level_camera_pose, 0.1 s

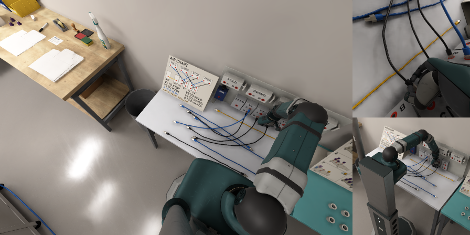R 622 946 402, 66 75 -10, -66 64 40, 3, tips 15 34 107, 18 58 107, 6 45 63. Base. Camera 1846, 0 90 44, 100 0 0
R656737350566575490434564540003t500500500i500500500m500500500 B500500500

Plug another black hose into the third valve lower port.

R656736352566575490434564539000t501515492i503486491m500499500
